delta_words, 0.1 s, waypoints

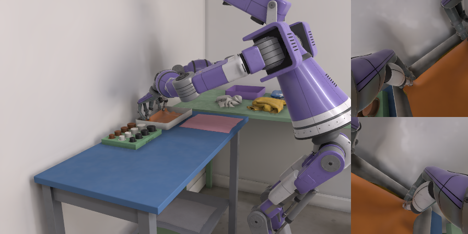R -91 444 1732, 0 100 0, -91 0 41, 0, tips 15 31 124, 18 44 123, 6 45 63, -11 43 56. L -146 447 1575, 0 100 0, 88 0 -48, 0, tips 12 -47 124, 22 -54 127, 5 -61 124, -13 -51 122. Base. Camera 484, -1 27 96, 100 2 0

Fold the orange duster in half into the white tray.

R left 1 away 1 tipaway 0t501515496i502489495m500500501r500500500 L left 1 up 1 tipaway 0t505485495i498514495m500500501r500500500 B500500500
